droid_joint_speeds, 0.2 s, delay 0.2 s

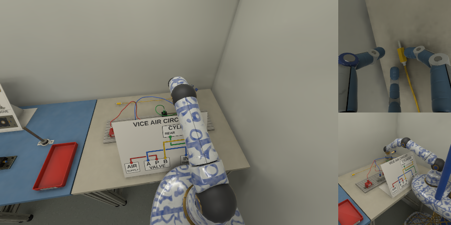R joints -7 66 -11 61 -44 39 -88, 758 -123 37, 38 -56 -73, -41 61 -68, 38, tips 0 -27 146, 23 14 146, -23 13 147. Torso joints 575. Base. Head -8 50. Camera 17 140 735, 64 -9 -77, -14 -99 0

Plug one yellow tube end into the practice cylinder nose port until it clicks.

[-0.01, 0.01, -0.01, 0.01, 0.00, -0.01, 0.01, 0.73, 0.000, 0.000, 0.000, 0.000, 0.000, 0.000, 0.000, 0.000, 0.000, 0.000, 0.000, 0.000, 0.00, 0.00, 0.00]
